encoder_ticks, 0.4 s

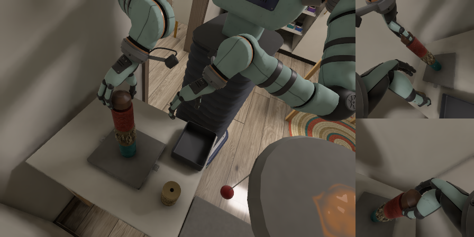R joints 62 23 -50 83 60 -109 103, 573 -56 308, 1 0 -100, 98 -21 1, 44, tips 14 12 105, 18 69 105, 3 68 105. L joints 43 35 -47 114 60 -95 71, 453 68 273, 0 0 -100, -91 41 0, 70, tips 13 2 105, 18 -81 105, 4 -80 105. Torso joints 340. Base. Camera 766 217 672, -54 -28 -79, -62 77 15
2749,2306,1484,2995,2725,810,3225,44,14,12,105,18,69,105,3,68,105,2532,2450,1514,3342,2727,968,2858,70,13,2,105,18,-81,105,4,-80,105,340,0,0,2048

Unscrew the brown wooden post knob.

2733,2415,1500,2989,2897,1180,2485,31,12,17,104,18,63,104,4,64,104,2532,2450,1514,3344,2727,966,2860,70,13,2,104,18,-81,105,4,-80,105,340,0,0,2048
